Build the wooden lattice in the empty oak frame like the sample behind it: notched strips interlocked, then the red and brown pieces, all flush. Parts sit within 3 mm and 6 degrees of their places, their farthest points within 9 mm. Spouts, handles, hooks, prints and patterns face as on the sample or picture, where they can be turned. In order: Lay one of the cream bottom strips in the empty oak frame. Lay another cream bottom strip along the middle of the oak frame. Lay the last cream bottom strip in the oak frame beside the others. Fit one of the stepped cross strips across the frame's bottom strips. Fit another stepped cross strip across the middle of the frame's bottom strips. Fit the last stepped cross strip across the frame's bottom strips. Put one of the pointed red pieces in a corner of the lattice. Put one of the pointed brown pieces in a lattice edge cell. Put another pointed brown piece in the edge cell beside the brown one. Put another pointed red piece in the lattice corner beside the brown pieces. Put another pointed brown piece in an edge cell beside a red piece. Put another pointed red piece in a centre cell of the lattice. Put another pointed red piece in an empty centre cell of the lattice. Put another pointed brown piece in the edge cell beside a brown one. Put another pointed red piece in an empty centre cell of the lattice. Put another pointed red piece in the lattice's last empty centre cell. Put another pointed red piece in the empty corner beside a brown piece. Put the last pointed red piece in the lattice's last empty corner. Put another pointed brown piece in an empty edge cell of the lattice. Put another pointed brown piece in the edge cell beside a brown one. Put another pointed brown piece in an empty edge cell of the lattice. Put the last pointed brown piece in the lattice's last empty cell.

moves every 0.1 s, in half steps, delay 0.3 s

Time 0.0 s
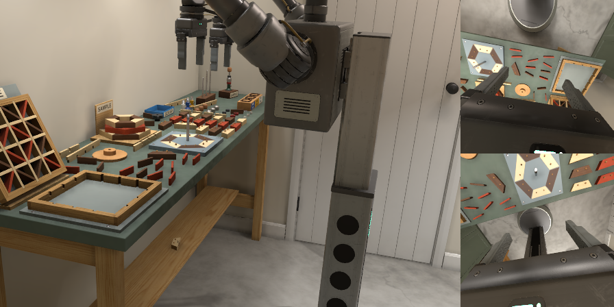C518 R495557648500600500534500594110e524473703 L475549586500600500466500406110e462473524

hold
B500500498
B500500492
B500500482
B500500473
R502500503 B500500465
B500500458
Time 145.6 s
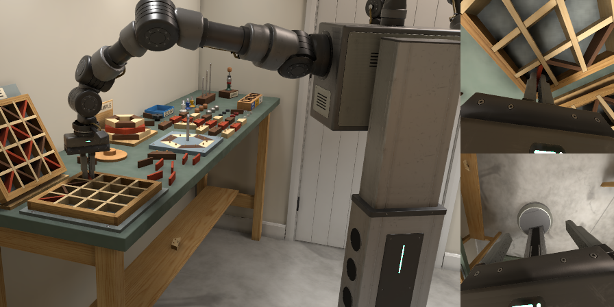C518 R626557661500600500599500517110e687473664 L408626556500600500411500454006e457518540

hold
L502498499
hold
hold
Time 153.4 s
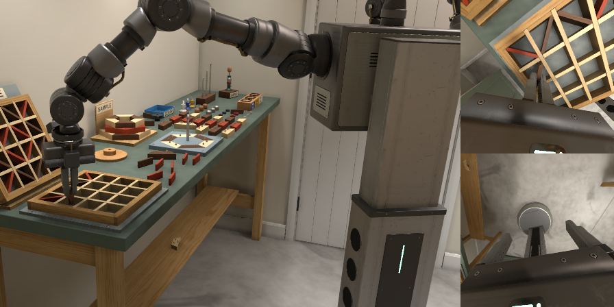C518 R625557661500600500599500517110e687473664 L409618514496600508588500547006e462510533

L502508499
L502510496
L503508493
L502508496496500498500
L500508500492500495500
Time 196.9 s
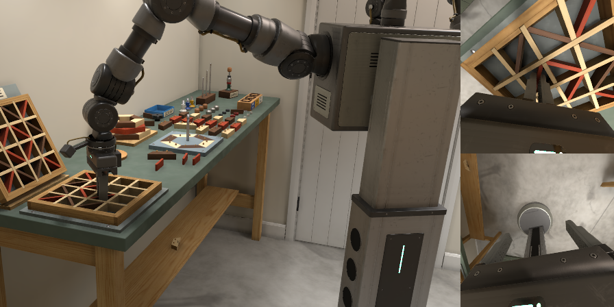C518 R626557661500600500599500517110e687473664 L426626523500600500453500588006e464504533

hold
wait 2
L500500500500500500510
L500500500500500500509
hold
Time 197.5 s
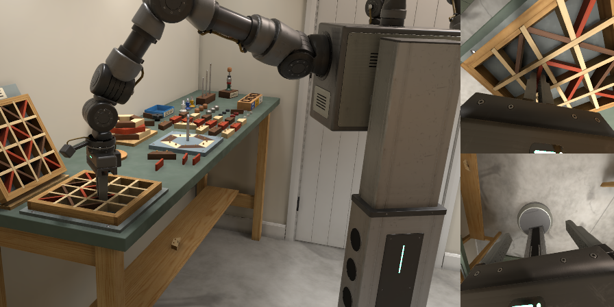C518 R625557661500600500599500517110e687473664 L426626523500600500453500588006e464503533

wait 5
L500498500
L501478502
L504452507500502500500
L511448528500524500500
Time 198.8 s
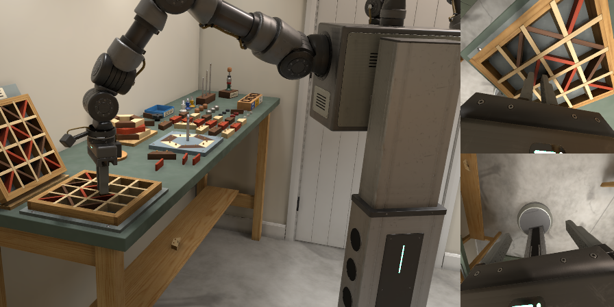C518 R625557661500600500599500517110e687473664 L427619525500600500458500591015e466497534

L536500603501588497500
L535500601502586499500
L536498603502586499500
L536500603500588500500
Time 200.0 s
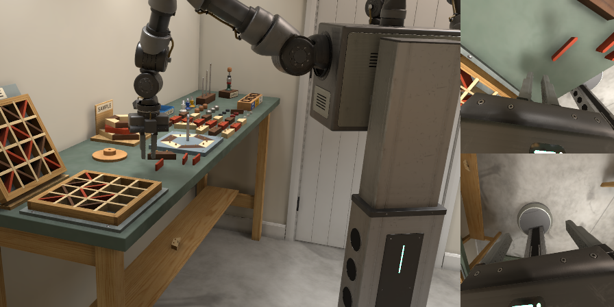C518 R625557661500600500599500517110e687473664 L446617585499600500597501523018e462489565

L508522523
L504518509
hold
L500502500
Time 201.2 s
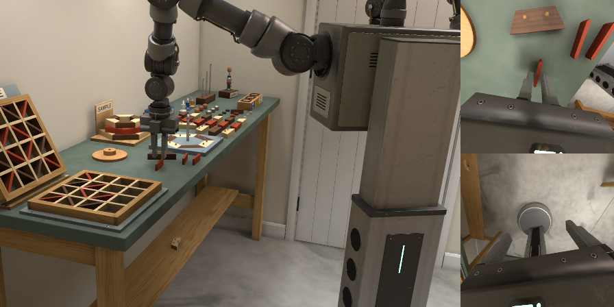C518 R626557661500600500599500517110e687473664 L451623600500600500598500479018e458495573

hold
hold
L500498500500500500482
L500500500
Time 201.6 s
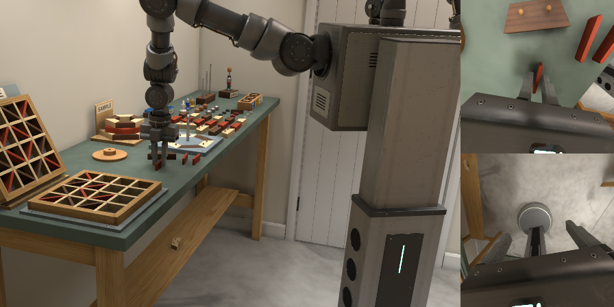C518 R625557661500600500599500517110e687473664 L451628600500600500598500479018e456501573

hold
hold
L500496500
L500468500
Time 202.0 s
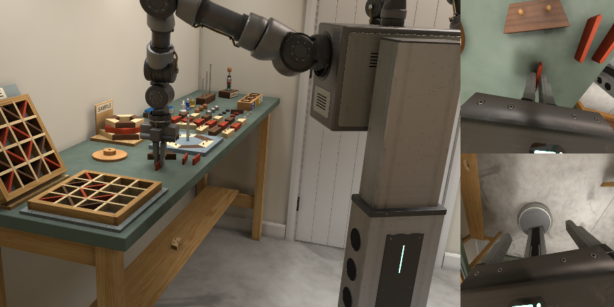C518 R626557661500600500599500517110e687473664 L451628600500600500598500479006e456501573

L500440496
L494430475500492500500
L486440449502484499500
L474464419503476501500
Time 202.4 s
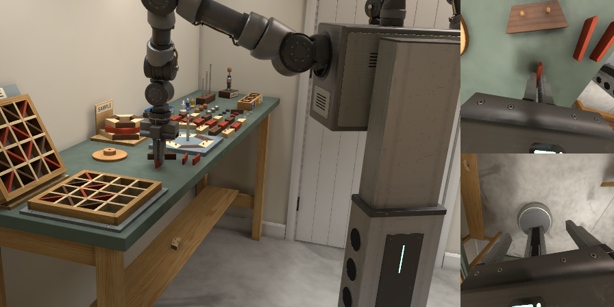C518 R625557661500600500599500517110e687473664 L451624600500600500598500479006e457499573

L465486401504470500500
L461500392504466500500e511488447
L460500390503466501500
L463498391504466502500
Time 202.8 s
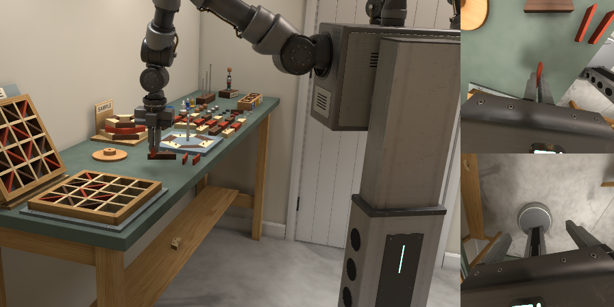C518 R626557661500600500599500517110e687473664 L448614588499600502600501491006e463487567

L465498394504466502500
L466498391503466501500
L464500392503466501500
L465500401504466502500
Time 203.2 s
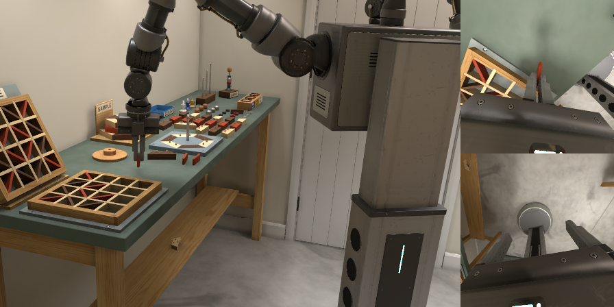C518 R625557661500600500599500517110e687473664 L440614566499600505599501516006e465485556

L471502414504468502500
L479506435503478501500
L485514455500488500500
L490520473
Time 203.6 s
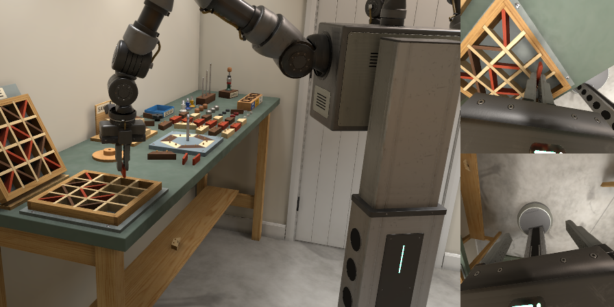C518 R625557661500600500599500517110e687473664 L433614545496600507592500539006e467487546

L495522484500498500500
L498518494
L501508497
L500500500
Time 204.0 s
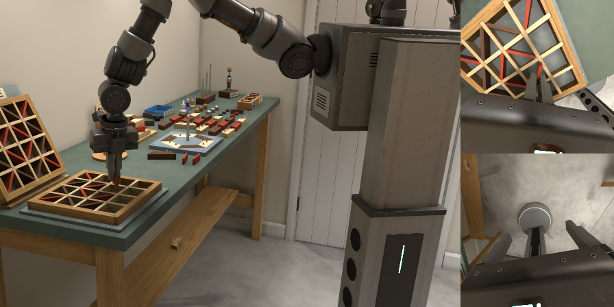C518 R626557661500600500599500517110e687473664 L430617536496600507589500546006e466492541

hold
hold
hold
hold
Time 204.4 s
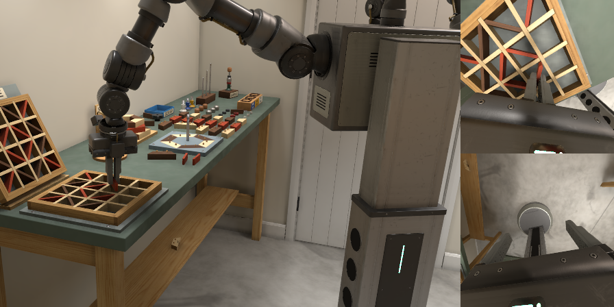C518 R625557661500600500599500517110e687473664 L430618536496600508589500547006e465494541

L500502500
L500506500
L502510499499500498500
L502510496
L502508496497500499500
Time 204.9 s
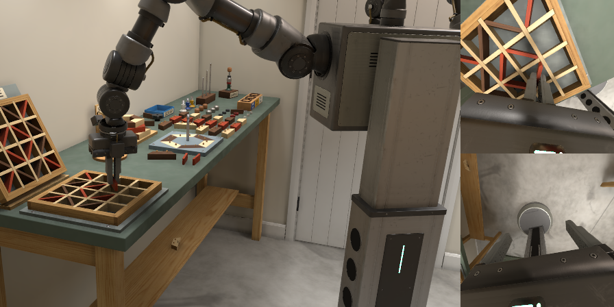C518 R625557661500600500599500517110e687473664 L430619536496600508589500547006e465494541

L502508499494500499500
L502508499492500495500
L500510500492500495500
L499512503493500497500
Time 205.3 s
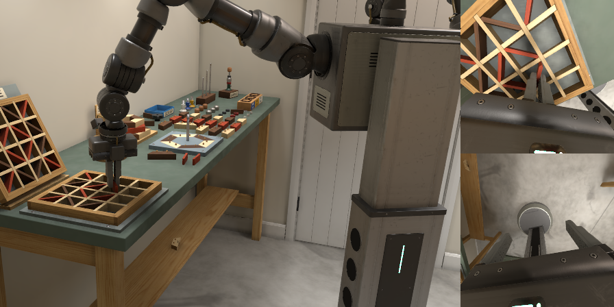C518 R625557661500600500599500517110e687473664 L430621535497600506589500546006e464495541

L499512503496500498500
L498510501
L500512500499500498500
L500512500497500499500
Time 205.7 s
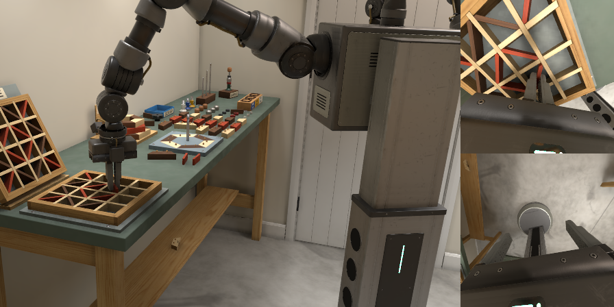C518 R625557661500600500599500517110e687473664 L430623536499600501589500547006e462497544

L500512500
L500510500
L500508500
hold
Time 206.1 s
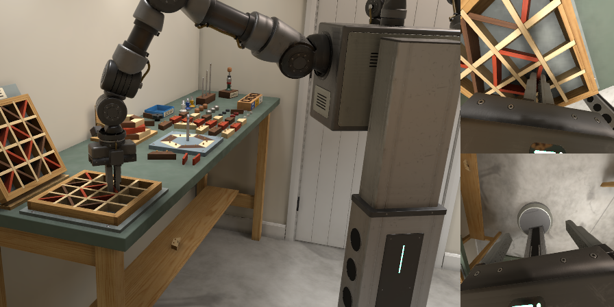C518 R626557661500600500599500517110e687473664 L430625536500600500588500547006e461499545

hold
hold
L497502499
hold
hold
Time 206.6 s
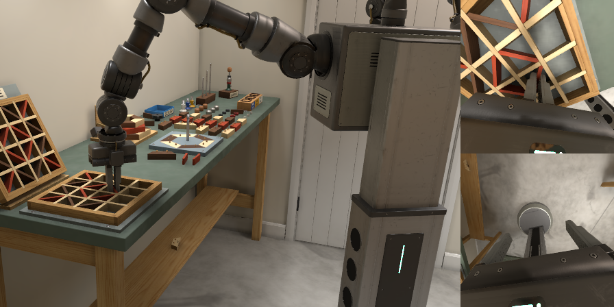C518 R626557661500600500599500517110e687473664 L430626536500600500588500547006e461500545

hold
L500500500
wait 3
L500500500500500500510
L500500500500500500509
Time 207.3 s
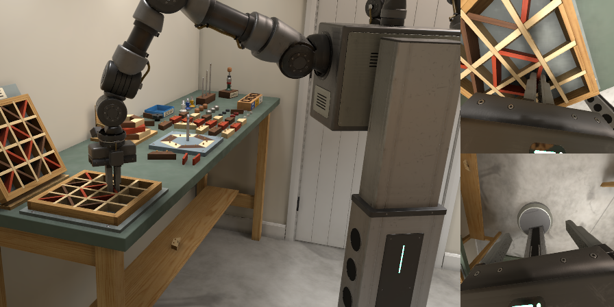C518 R625557661500600500599500517110e687473664 L430626536500600500589500547006e461500545

hold
hold
L500498500
L502474503
L505450508
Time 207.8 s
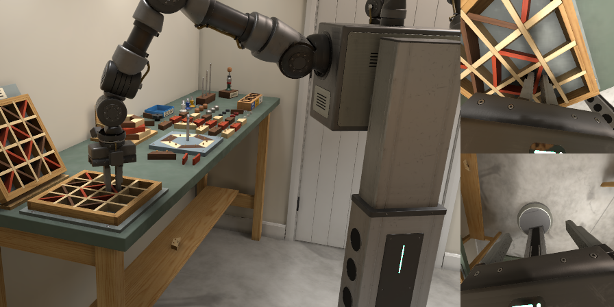C518 R625557661500600500599500517110e687473664 L430626536500600500589500547015e461500545

L521448536500506500500
L538466570500516500503
L546486594500520500500
L549496602500522500500
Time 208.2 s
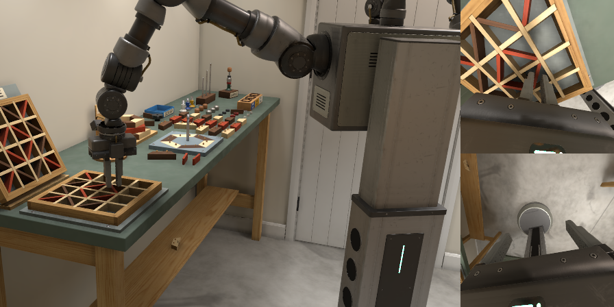C518 R625557661500600500599500517110e687473664 L430619537500600500589500546015e463495545

L551502605502522499500
L552500602502522499500
L552500602500522500500
L553500604500522500500
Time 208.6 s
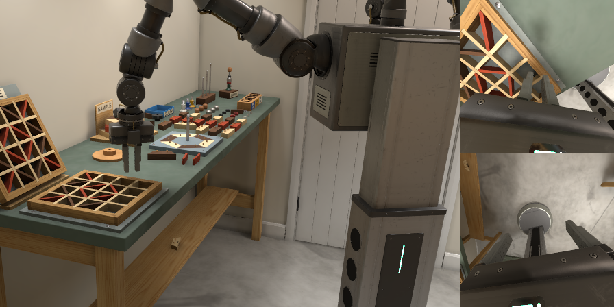C518 R625557661500600500599500517110e687473664 L440617556500600500594500533018e465488551

L553500604500522500500
L550500603500520500500
L550500603500520500500
L553500604502522499500
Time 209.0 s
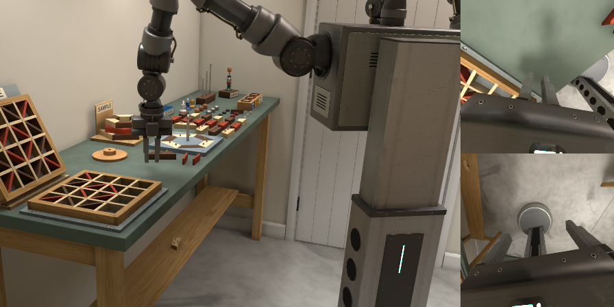C518 R626557661500600500599500517110e687473664 L450617577500600500598500518018e464487559

L553500604502522499500
L552500602502522499500
L544504591500520500500e490526566
L536510574500516500500e493524564
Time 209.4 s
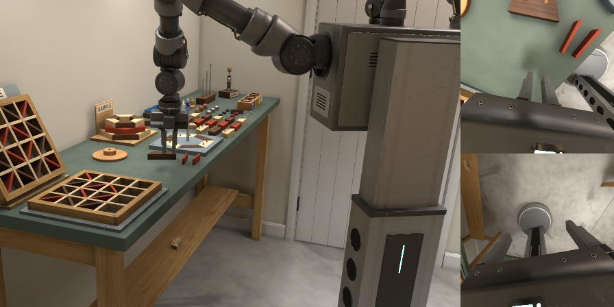C518 R625557661500600500599500517110e687473664 L460617598500600500600500503018e461491568

L524518549502510499500e494524547
L512520526e492524524
L505516508
L501508502
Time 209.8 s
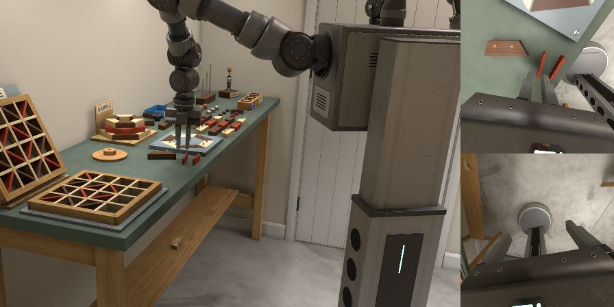C518 R626557661500600500599500517110e687473663 L469618615500600499600500490018e458496580

hold
hold
L501498502
hold
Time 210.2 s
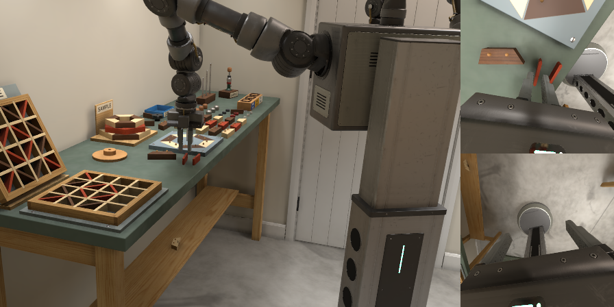C518 R625557661500600500599500517110e687473664 L469621617500600500599500489018e457500584

hold
L501506497
L502514499
L502524499
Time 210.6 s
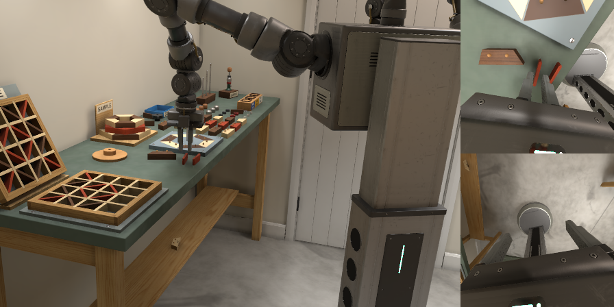C518 R626557661500600500599500517110e687473664 L470621617500600500599500490018e457500584

L502530499
L500528500
L500520500
L502510499
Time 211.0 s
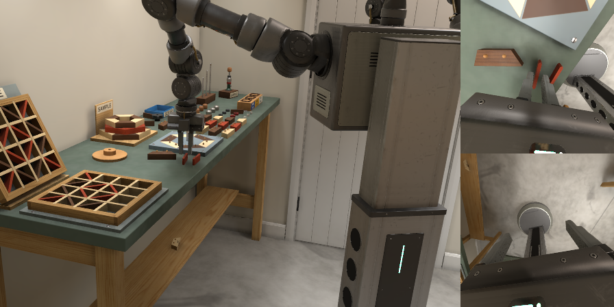C518 R626557661500600500599500517110e687473664 L470624617500600500599500489018e456502584

hold
hold
L500500500500500500482
hold
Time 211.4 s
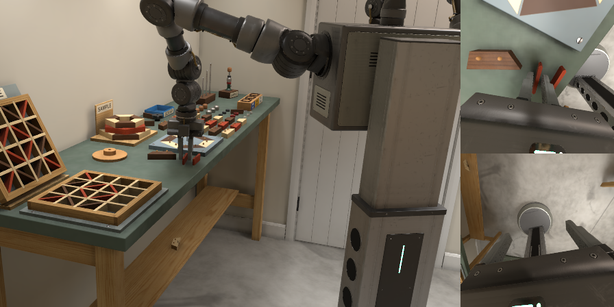C518 R625557661500600500599500517110e687473664 L470628617500600500599500490018e455506585

hold
hold
hold
hold
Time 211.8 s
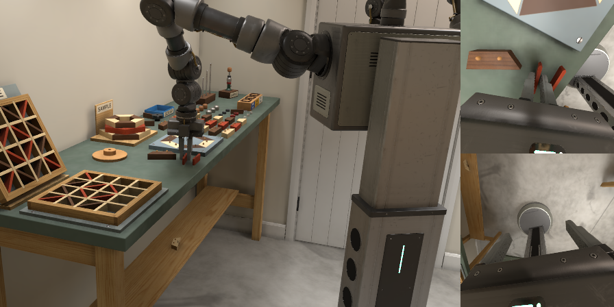C518 R625557661500600500599500517110e687473664 L470628617500600500599500490007e455506585

L500494500
L500468500
L498440494
L491430468500496500500
L482440438501490502500e524434434
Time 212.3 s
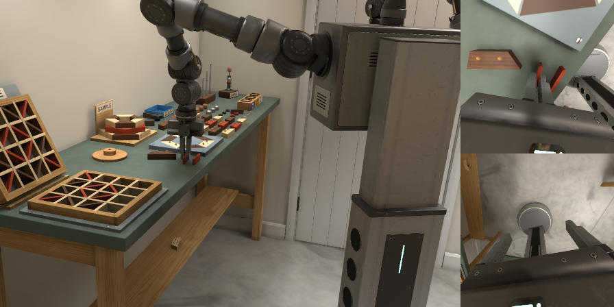C518 R625557661500600500599500517110e687473664 L470627617500600500599500490006e455506585

L472466413501486502500e522448424
L467488397500484500500e521462425
L466498391502484499500e519472426
L464500392503484501500e522472434
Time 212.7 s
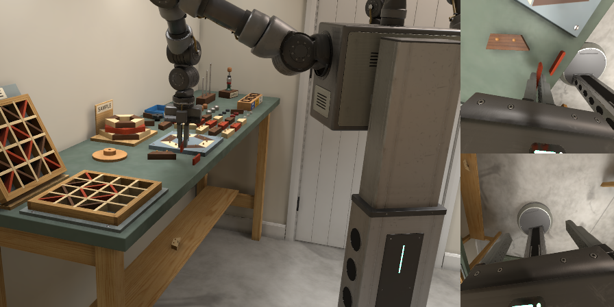C518 R626557661500600500599500517110e687473664 L467614609499600501600501494006e459494576

L464500390501484502500
L466500389501482502500
L466498391501482502500
L464500390500484500500
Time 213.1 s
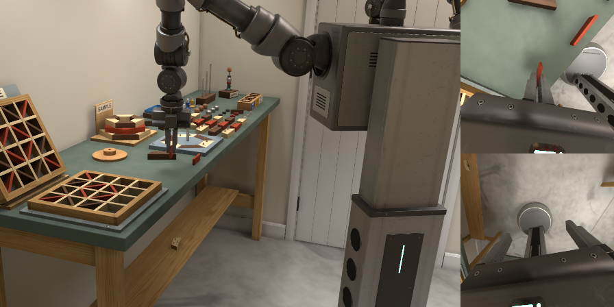C518 R625557661500600500599500517110e687473664 L460614587499600503600500505006e463487561

L464500390500484500500
L464500390503484501500
L466498391503484501500
L466498391501482502500
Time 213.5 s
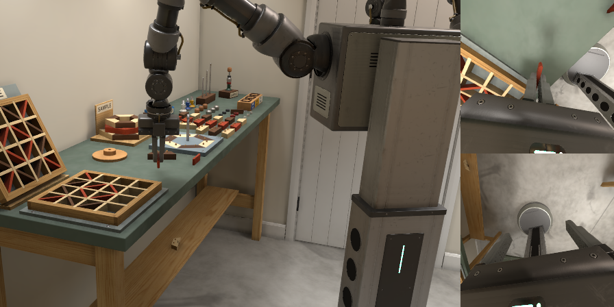C518 R626557661500600500599500517110e687473664 L453614565499600504599501517006e468484550

L467498393501482502500
L467498393501484502500
L466498391502484499500
L465500394502484499500
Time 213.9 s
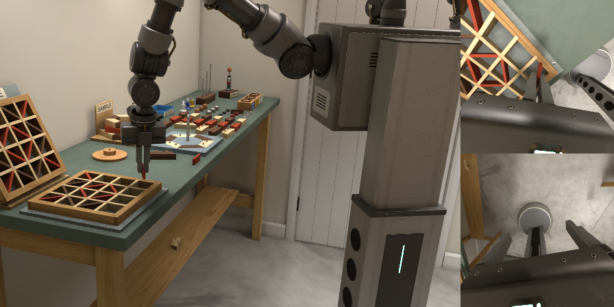C518 R626557661500600500599500517110e687473664 L446614543497600506596501529006e471484541

L468500402503484501500
L471502411501484502500
L477506427501486502500
L482514447
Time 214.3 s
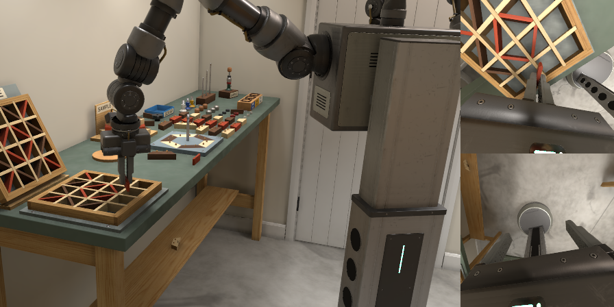C518 R625557661500600500599500517110e687473664 L439614521497600507592500539006e473488532

L491520468
L495524484
L498518494
hold
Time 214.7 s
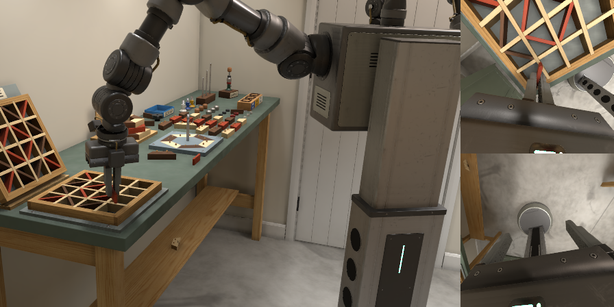C518 R626557661500600500599500517110e687473664 L435616507496600508589500546006e473494525

hold
hold
L500502500500498500500
L498508501
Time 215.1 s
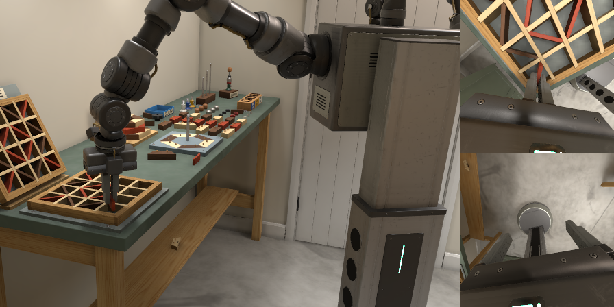C518 R625557661500600500599500517110e687473664 L435619506496600508589500546006e472498523

L500510500
L501508497
L501506494497500499500
L502508496493500497500
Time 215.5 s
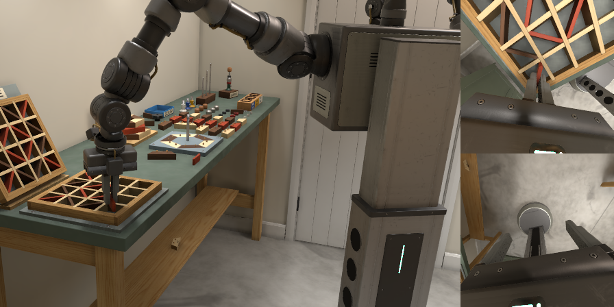C518 R626557661500600500599500517110e687473664 L435619506496600508588500547006e472498523

L502510499492500495500
L499510503492500495500
L499512503
L498512501496500498500
